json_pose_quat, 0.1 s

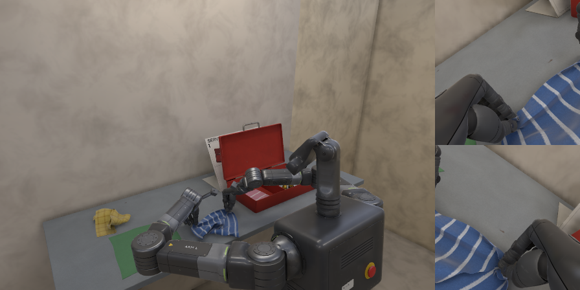R 592 -45 31, 1 19 -98, 99 15 4, 0, tips 9 40 124, 18 43 123, 4 53 128, -13 47 122, -28 49 109. L 594 124 32, 2 -20 -98, -99 15 -5, 0, tips 13 -37 125, 17 -49 125, 4 -49 126, -13 -47 122, -27 -49 109. Base. Camera -382 650 782, 78 -52 -34, -56 -83 -1
{"right": {"position": [0.592, -0.045, 0.031], "rotation": [0.059, -0.645, -0.757, -0.079], "gripper": 0.000, "thumb": [0.009, 0.040, 0.124], "index": [0.018, 0.043, 0.123], "middle": [0.004, 0.053, 0.128], "ring": [-0.013, 0.047, 0.122], "little": [-0.028, 0.049, 0.109]}, "left": {"position": [0.594, 0.124, 0.032], "rotation": [0.059, 0.646, -0.756, 0.083], "gripper": 0.000, "thumb": [0.013, -0.037, 0.125], "index": [0.017, -0.049, 0.125], "middle": [0.004, -0.049, 0.126], "ring": [-0.013, -0.047, 0.122], "little": [-0.027, -0.049, 0.109]}, "base": [0.000, 0.000, 0.000]}

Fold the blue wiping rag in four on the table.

{"right": {"position": [0.629, -0.046, 0.030], "rotation": [0.054, -0.648, -0.755, -0.082], "thumb": [0.018, 0.062, 0.115], "index": [0.019, 0.036, 0.120], "middle": [0.005, 0.043, 0.122]}, "left": {"position": [0.631, 0.125, 0.030], "rotation": [0.054, 0.648, -0.755, 0.085], "thumb": [0.017, -0.062, 0.115], "index": [0.020, -0.035, 0.119], "middle": [0.005, -0.041, 0.122], "ring": [-0.013, -0.048, 0.122], "little": [-0.028, -0.049, 0.109]}}
